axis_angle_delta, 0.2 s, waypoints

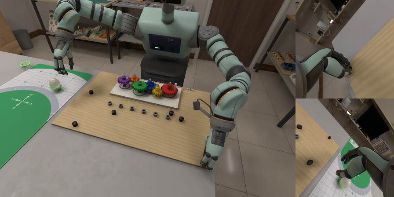R 634 -315 125, 0 0 -100, 100 -1 0, 28, tips 13 19 105, 20 60 105, 5 60 105. L 799 269 23, 0 0 -100, -100 0 0, 11, tips 13 -26 105, 21 -49 106, 5 -51 106. Base. Camera 1075 151 482, -71 -19 -67, -29 96 3

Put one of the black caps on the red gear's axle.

right position: 0.0 0.0 0.0; gripper: 2.9; thumb: 0.0 0.0 0.0; index: 0.0 0.0 0.0
left position: -0.9 -0.6 2.3; gripper: 0.0; thumb: 0.0 -0.6 -0.1; index: 0.0 0.3 -0.1; middle: 0.0 0.4 -0.1
base: 0.0 0.0 0.0
